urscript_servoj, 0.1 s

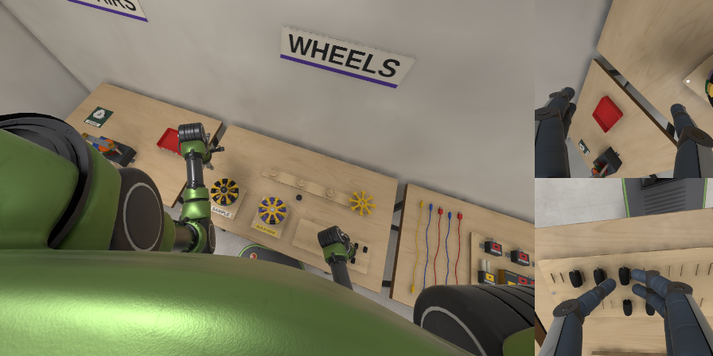R joints -16 -25 92 -40 -87 -59, 243 -257 50, -1 -7 -100, 10 99 -7, 21, tips 0 -19 146, 12 19 147, -12 18 147. L joints 24 0 100 0 -106 0, 488 404 217, 51 23 -83, -75 -34 -56, 126, tips 0 75 145, 12 -74 147, -12 -74 147. Torso joints 832. Base. Camera 89 17 1034, 39 11 -91, 27 -96 0
servoj([-0.2785, -0.4311, 1.5979, -0.7020, -1.5228, -1.0239]) # right
rq_move(213) # right
set_thumb([0.000, -0.019, 0.146]) # right
set_index([0.012, 0.019, 0.147]) # right
set_middle([-0.012, 0.018, 0.147]) # right
servoj([0.4218, -0.0045, 1.7527, 0.0000, -1.8497, 0.0021]) # left
rq_move(0) # left
set_thumb([0.000, 0.075, 0.145]) # left
set_index([0.012, -0.074, 0.147]) # left
set_middle([-0.012, -0.074, 0.147]) # left
set_torso([0.832])
set_base([0.000, 0.000, 0.0000])

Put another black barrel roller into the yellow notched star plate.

servoj([-0.2749, -0.4155, 1.5436, -0.7111, -1.4820, -1.0137]) # right
rq_move(206) # right
set_thumb([0.000, -0.021, 0.146]) # right
set_index([0.012, 0.020, 0.147]) # right
set_middle([-0.012, 0.020, 0.147]) # right
